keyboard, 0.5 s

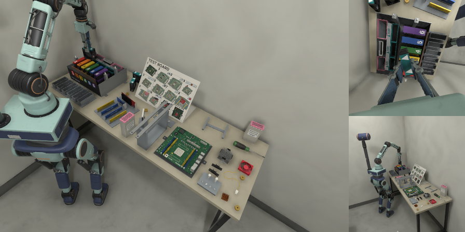R -508 727 1242, -1 100 -1, -16 -1 -99, 24. Base. Camera 1009, 8 73 68, 99 -11 0

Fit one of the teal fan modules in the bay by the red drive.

> a26 f15 w98 e21 x9
